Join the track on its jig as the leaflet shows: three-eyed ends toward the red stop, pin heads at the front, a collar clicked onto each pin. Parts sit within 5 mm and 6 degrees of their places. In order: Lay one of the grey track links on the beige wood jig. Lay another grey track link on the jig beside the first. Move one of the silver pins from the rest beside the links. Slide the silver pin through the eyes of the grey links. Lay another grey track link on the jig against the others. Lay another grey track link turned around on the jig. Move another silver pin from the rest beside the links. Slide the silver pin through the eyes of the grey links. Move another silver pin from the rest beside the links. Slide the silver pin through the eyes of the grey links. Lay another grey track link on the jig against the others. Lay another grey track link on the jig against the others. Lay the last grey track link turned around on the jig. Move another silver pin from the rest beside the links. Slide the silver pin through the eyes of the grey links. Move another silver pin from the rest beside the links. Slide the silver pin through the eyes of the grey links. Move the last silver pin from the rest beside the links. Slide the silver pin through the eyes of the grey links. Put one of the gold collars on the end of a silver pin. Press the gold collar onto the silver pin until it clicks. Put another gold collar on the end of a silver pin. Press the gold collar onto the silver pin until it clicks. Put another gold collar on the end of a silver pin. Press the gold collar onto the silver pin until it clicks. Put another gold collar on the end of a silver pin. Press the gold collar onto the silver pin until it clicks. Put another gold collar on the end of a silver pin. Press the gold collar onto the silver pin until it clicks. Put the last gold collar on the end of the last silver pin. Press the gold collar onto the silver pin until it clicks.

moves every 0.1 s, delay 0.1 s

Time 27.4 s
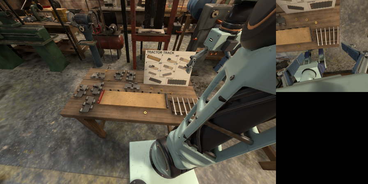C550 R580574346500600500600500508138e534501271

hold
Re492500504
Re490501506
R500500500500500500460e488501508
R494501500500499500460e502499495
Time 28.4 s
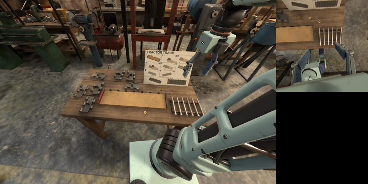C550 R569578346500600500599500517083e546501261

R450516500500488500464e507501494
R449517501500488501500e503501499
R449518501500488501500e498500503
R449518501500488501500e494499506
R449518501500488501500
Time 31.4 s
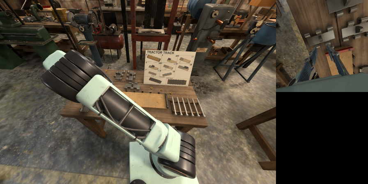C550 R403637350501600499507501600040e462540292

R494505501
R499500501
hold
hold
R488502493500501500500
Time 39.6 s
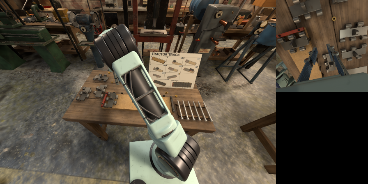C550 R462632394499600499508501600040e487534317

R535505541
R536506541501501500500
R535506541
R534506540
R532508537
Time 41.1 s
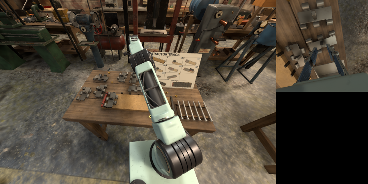C550 R490642428500600500508500600040e502561343

R499518501500498500500
R500514500
R500513500
R500508500
hold
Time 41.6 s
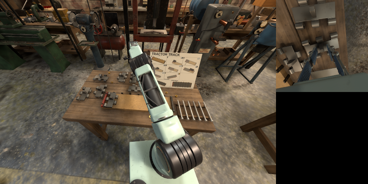C550 R490650429500600500506500600040e502565343

hold
R500499500500500500460
hold
hold
hold
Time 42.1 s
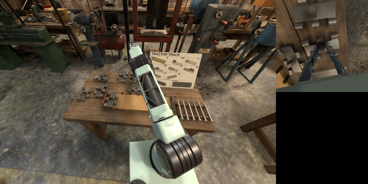C550 R490650429500600500506500600021e502565343

hold
hold
hold
hold
hold
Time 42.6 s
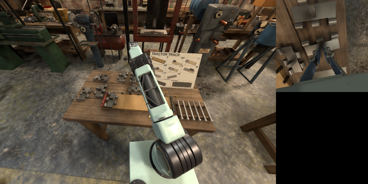C550 R490650429500600500506500600014e502565343

hold
R500486500
R499472498
R495458489
R491456476e486456476
R486468464
R484483455500501500500
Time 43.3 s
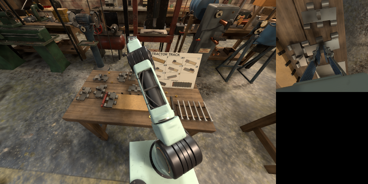C550 R487635421500600500506500600014e497547333

R484493451
R484494451
R483495452
R483496452
R484496451e493477467
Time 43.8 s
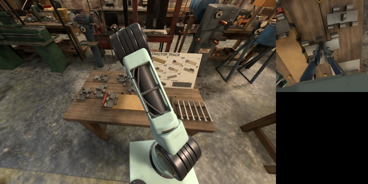C550 R478634395500600501507499600014e492527313

R484495452499501500500e494480467
R483495453e499481469
R484496452
R484497452
R485498457
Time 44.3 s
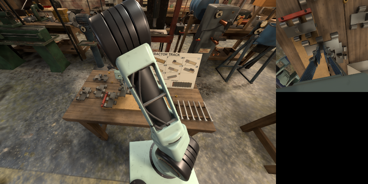C550 R469633368500600501508499600014e492516295

R488501468
R493504479
R497502489499501500500
hold
R500497500500500500500
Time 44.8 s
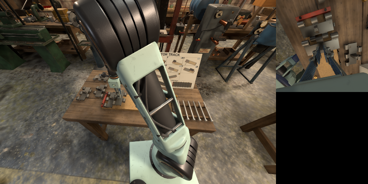C550 R464635356500600500508500600014e492514290

hold
R500498500
R499503499500500501500
R498508498500499502500
R499511498
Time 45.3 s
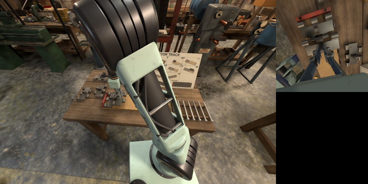C550 R464637356499600500508500600014e492514291

R500511499
R500511499
R500509500
R501504500
hold
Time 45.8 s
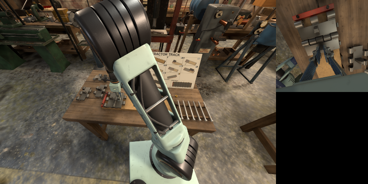C550 R464644355499600500507500600014e489517294

hold
R500501500500500500516
hold
hold
hold
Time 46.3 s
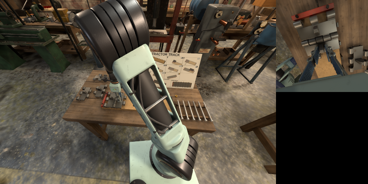C550 R463645356499600500507500600030e489517294

R502493499500501500495
R504480499e506492489
R516476497500504499500
R533483494500509499500
R547493493499513498500
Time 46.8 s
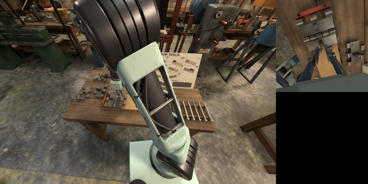C550 R471636354499600500515500599025e495512289

R551498493499514498500
R551501493499514498500
R551501492499514497500
R550501493499514497500e512494496
R550501493499514498500e511495497
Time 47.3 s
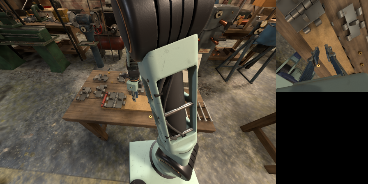C550 R500636350502600499541500591025e505507287

R552501492499515498500
R552501492499514497500
R551501493499514497500
R550501493499514497500
R551501493498514498500
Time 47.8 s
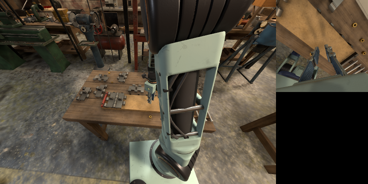C550 R528637346505600496564500577025e513506287

R552501492498514498500
R551501493498514498500e504503513
R552502492498515498500
R551502493499515498500
R551501493499514498500
